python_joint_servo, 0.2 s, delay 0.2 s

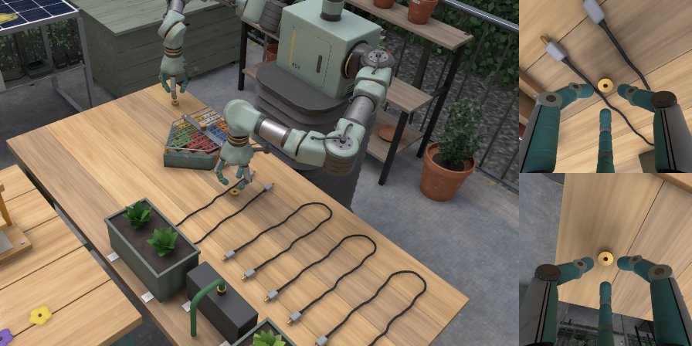R joints 114 77 -125 126 -120 92 -149, 354 -387 61, 0 1 -100, 98 -18 0, 38, tips 0 -27 147, 24 13 147, -23 13 146. L joints 80 28 -81 101 -138 118 118, 491 109 62, 0 0 -100, 6 100 0, 38, tips 0 27 147, 23 -14 146, -23 -14 147. Torso joints 287. Base. Camera 1223 887 1053, -55 -51 -67, -73 68 8
right.servo_j([1.997, 1.341, -2.186, 2.198, -2.092, 1.609, -2.609])
right.gripper.move(0.038)
right.move_thumb(0.000, -0.027, 0.147)
right.move_index(0.024, 0.013, 0.147)
right.move_middle(-0.023, 0.013, 0.146)
left.servo_j([1.393, 0.494, -1.415, 1.763, -2.406, 2.054, 2.068])
left.gripper.move(0.038)
left.move_thumb(0.000, 0.027, 0.147)
left.move_index(0.023, -0.014, 0.146)
left.move_middle(-0.023, -0.014, 0.147)
torso.move(0.287)
base.move(0.000, 0.000, 0.000)

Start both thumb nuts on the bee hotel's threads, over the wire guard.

right.servo_j([1.979, 1.338, -2.191, 2.194, -2.098, 1.588, -2.598])
right.move_middle(-0.023, 0.014, 0.146)
left.servo_j([1.381, 0.494, -1.418, 1.760, -2.412, 2.044, 2.070])
left.gripper.move(0.039)
left.move_middle(-0.024, -0.014, 0.146)
